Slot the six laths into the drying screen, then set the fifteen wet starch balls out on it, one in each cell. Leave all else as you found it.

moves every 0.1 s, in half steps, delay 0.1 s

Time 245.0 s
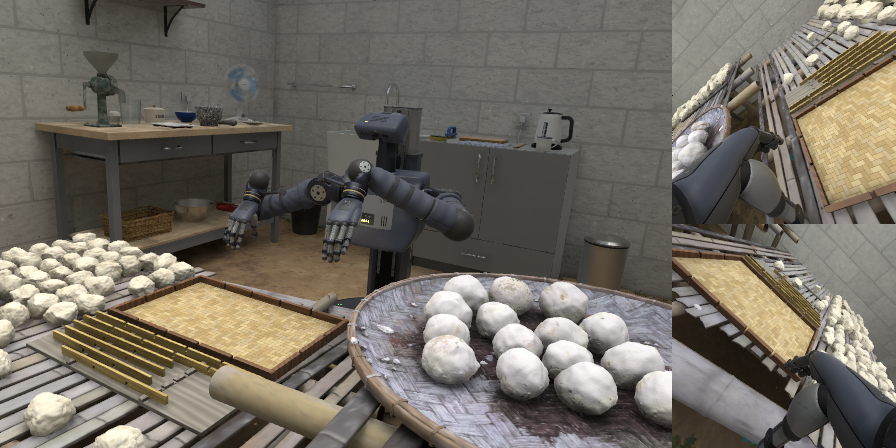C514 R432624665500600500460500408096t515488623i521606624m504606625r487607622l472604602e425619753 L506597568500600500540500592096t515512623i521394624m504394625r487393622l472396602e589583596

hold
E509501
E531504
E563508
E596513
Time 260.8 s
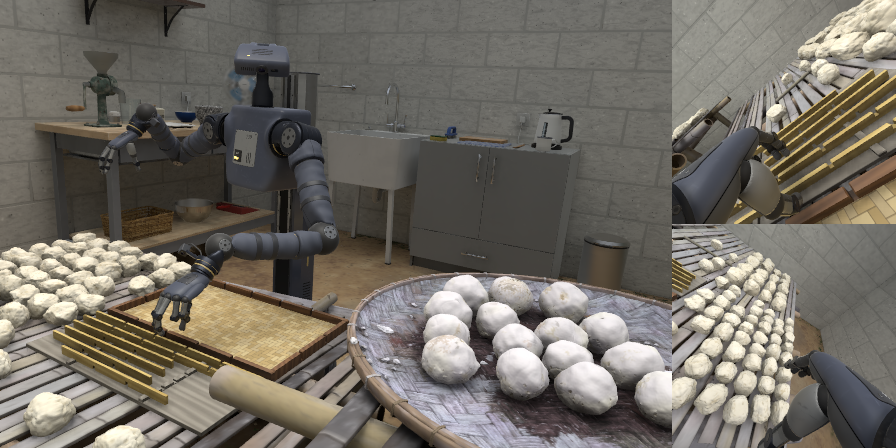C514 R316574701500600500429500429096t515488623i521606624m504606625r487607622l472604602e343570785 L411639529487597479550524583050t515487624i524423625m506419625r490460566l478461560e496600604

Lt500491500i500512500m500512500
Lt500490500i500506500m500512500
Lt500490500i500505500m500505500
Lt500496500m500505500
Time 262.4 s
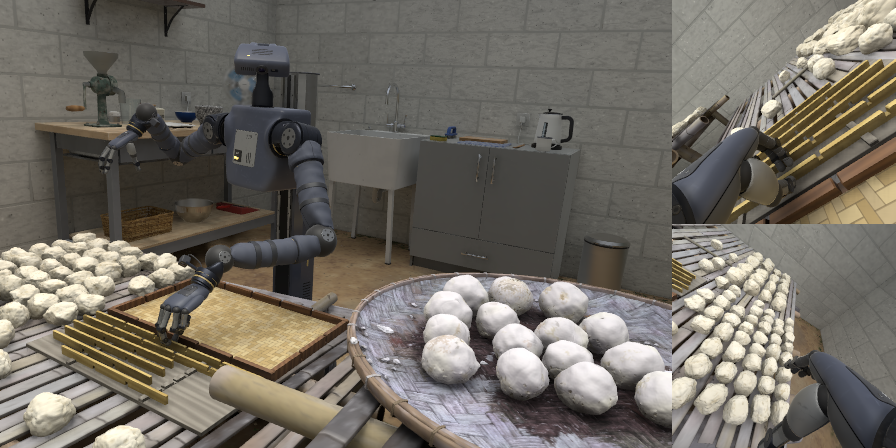C514 R316574701500600500429500429096t515488623i521606624m504606625r487607622l472604602e343570785 L410646530487597479550525583012t515466624i523440625m507439625r490460566l479461559e495603606

hold
hold
Lt500497500i500503500m500504500
Lt500496500i500504500m500505500
hold
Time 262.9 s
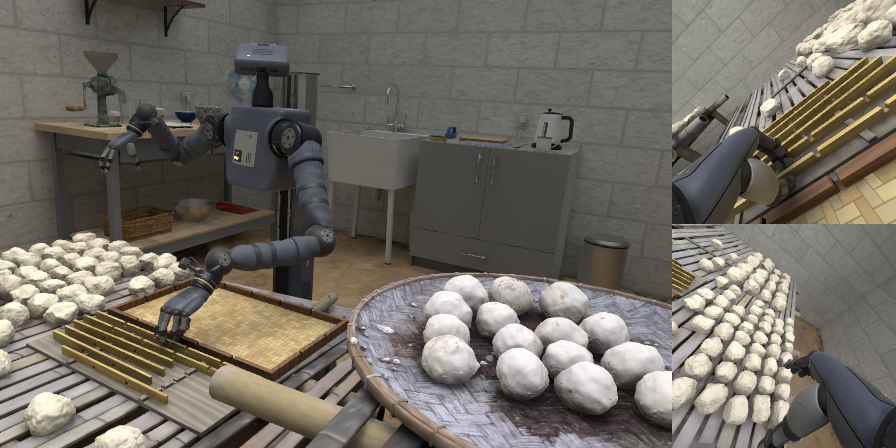C514 R316574701500600500429500429096t515488623i521606624m504606625r487607622l472604602e343570785 L410647530487597479550525583009t515465624i523441625m507441625r490460566l479461559e495603607

Lt500496500i500504500m499505500
Lt499500500i500504500m499500500
Lt500501500i500505500
Lt500497499i500501500m500502499
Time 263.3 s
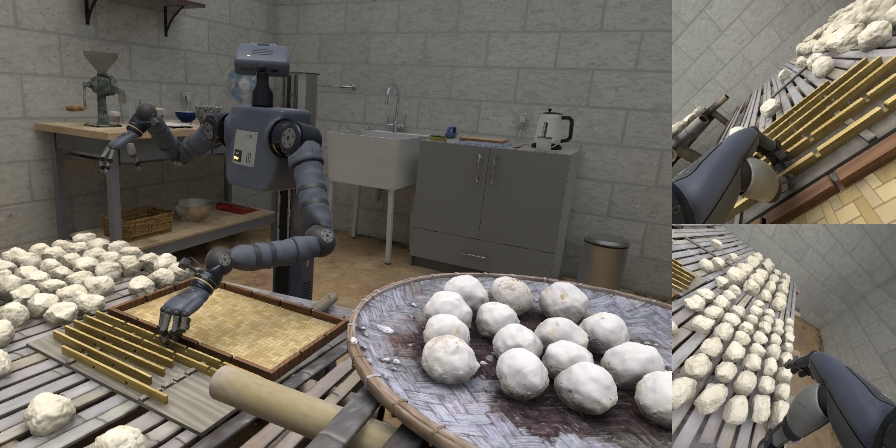C514 R316574701500600500429500429096t515488623i521606624m504606625r487607622l472604602e343569785 L410647530487597479550525583004t515464625i524445626m506444626r490460566l479461559e495603607

Lt501490497i499502498m500505498r500499498l500500499
Lt502484495i499504497m500507497r500500497l500500497
Li499506497m500507497
L500496500502500498500r500500497
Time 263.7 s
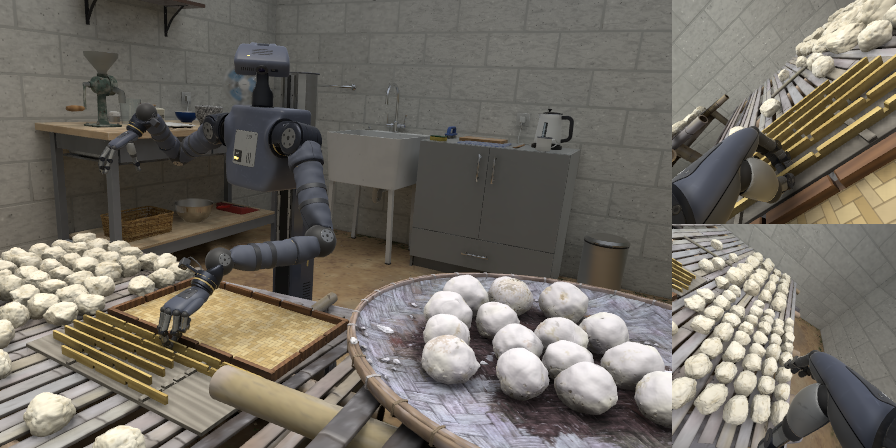C514 R316574701500600500429500429096t515488623i521606624m504606625r487607622l472604602e343570786 L410647530487597479550525583001t515462624i523445625m506445625r490460564l479461557e495603607

L500480500506500497500r500500497l501499498
L500462500508500495500r500500497l501499498
L505450510510500495500r500500497l500499498
L516448525511500493500
